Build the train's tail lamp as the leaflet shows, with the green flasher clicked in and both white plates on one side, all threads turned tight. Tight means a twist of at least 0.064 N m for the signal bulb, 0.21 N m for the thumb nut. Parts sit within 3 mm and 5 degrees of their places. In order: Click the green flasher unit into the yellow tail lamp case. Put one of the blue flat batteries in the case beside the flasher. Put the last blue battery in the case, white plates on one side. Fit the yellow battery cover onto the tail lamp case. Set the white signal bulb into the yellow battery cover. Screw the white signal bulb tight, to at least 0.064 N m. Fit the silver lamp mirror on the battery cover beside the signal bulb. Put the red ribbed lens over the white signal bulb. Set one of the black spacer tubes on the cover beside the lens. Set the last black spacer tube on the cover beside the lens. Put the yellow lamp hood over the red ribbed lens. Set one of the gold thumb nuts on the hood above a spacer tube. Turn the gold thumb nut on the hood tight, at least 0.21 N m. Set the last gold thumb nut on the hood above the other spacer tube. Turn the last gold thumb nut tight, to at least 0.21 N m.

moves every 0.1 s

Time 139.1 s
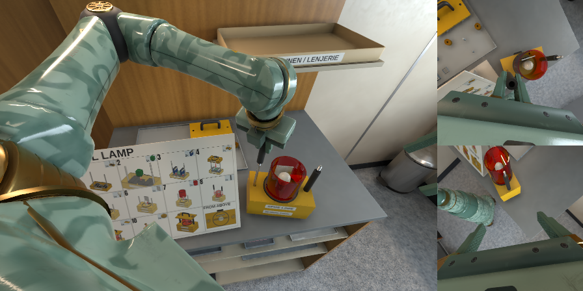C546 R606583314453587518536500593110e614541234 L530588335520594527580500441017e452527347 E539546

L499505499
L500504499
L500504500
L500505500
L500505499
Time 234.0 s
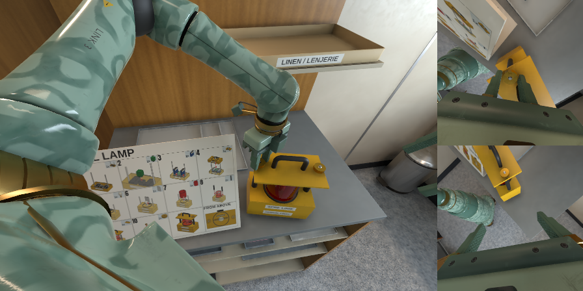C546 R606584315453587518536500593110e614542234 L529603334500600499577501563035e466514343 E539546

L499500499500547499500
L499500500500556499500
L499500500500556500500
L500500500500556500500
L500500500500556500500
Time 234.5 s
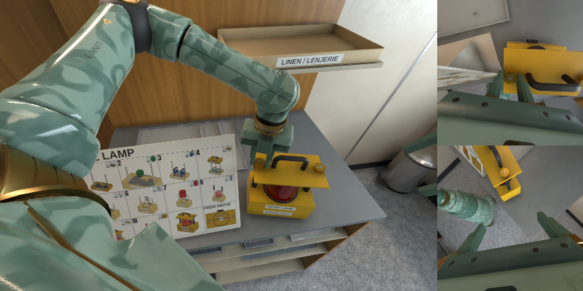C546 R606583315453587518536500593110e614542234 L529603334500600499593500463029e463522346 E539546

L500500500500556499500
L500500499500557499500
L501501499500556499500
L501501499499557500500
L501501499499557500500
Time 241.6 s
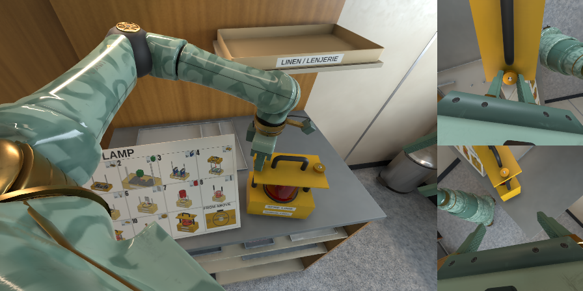C546 R606584315453587518536500593110e613542234 L529604335501600500463500407029e459535347 E539546

L499499500500510500500
L499499500500507500500
hold
hold
L499499499500505500500
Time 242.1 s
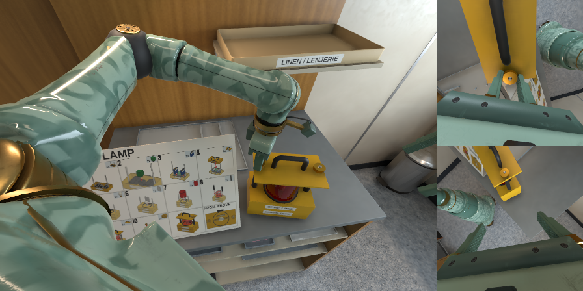C546 R606584315453587518536500593110e614542234 L529604335501600500455500411029e459535347 E539546

L499499499500510500500
L499499499500512500500
L500499499500511500500
L500500499500507500500
hold
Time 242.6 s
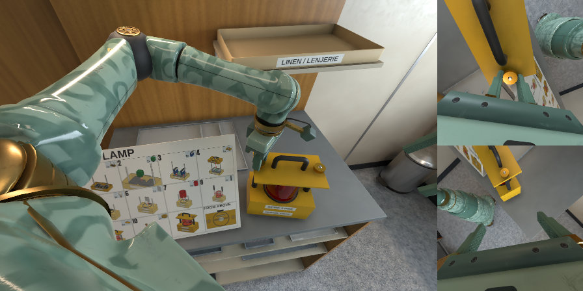C546 R606584315453587518536500593110e614542234 L529604335501600500441500419029e459536347 E539546

hold
hold
hold
L500500499500505500500
L500500499500510500500
L499500499500513500500
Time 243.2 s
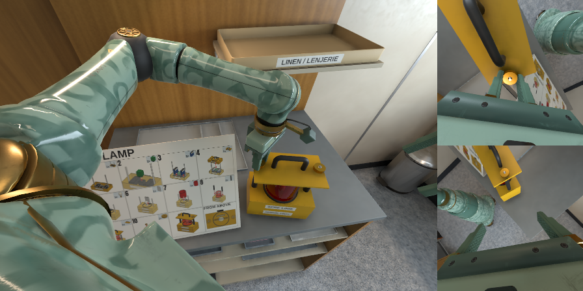C546 R606584315453587518536500593110e614542234 L529604335500600500433500426028e459537347 E539546

L499500500500512500500
L499500500500508500500
hold
hold
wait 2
L500499499500505500500
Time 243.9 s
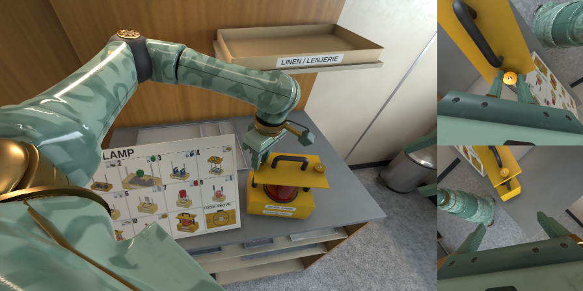C546 R606584315453587518536500593110e614542234 L529604335501600500427500432027e458537348 E539546

L500499499500511500500
L500499499500514500500
L500499499500513500500
L499499499500508500500
hold
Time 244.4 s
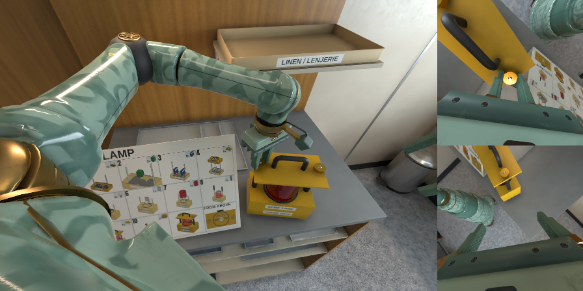C546 R606584315453587518536500593110e614542234 L529604335500600500416500446027e459539347 E539546

hold
hold
L500499499500507500500
L500499499500512500500
L500499499500514500500
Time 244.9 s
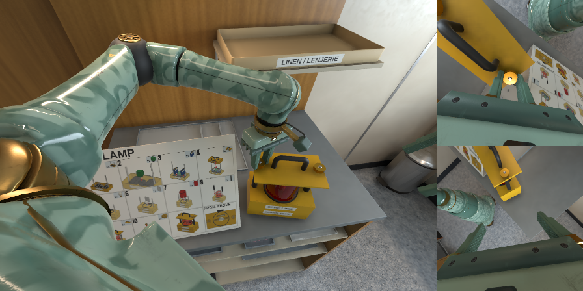C546 R606584315453587518536500593110e614542234 L529604335500600500410500455027e459539347 E539546

L499499499500513500500
L499499499499509500500
hold
L500499499500502500500
hold
L500499499500501500510
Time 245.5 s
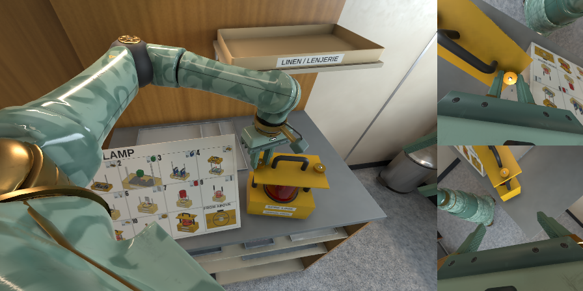C546 R606584315453587518536500593110e614542234 L529604335500600500407500464027e458540347 E539546

L500499499500501500509
L499497500
L499486500
L499473500
L500463500
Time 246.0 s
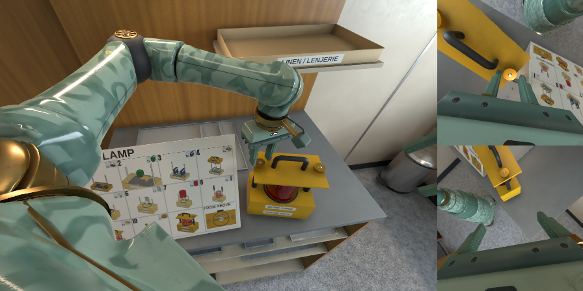C546 R606584315453587518536500593110e614542234 L529598335501600500407500465036e458536347 E539546

L500460498
L502465490
L504473481
L504480478
L503484480500500500514
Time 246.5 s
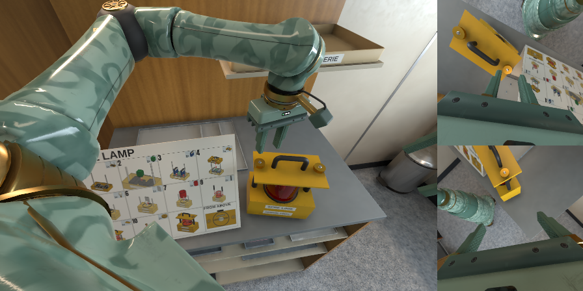C546 R606584315453587518536500593110e614542234 L530582328500600500406500465036e460526346 E539546

L502489487
L501495494
hold
hold
hold
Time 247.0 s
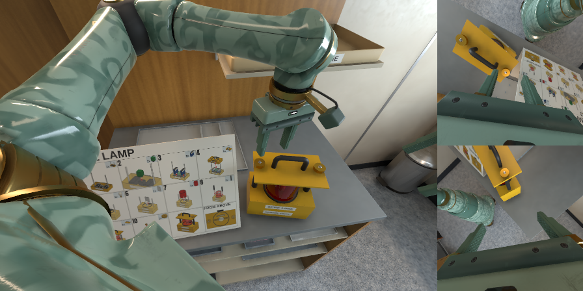C546 R606584315453587518536500593110e614542234 L531579325501600500406500465050e461523346 E539546

hold
hold
hold
hold
hold
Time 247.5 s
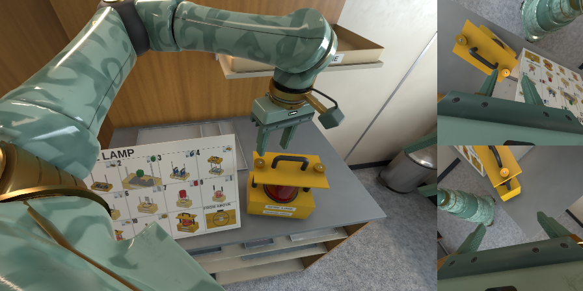C546 R606584315453587518536500593110e614542234 L531579325501600500406500465050e461523346 E539546

done
